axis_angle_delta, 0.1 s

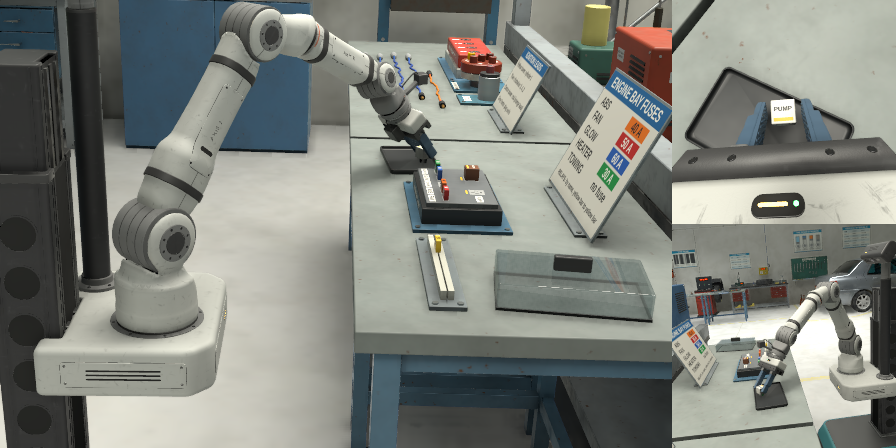R 586 496 34, 54 36 -76, 55 -83 -1, 39. Base. Camera 312 -1574 607, 4 94 -34, 100 -3 3

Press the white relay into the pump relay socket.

position: 0.0 0.0 0.0; gripper: 0.2
base: 0.0 0.0 0.0
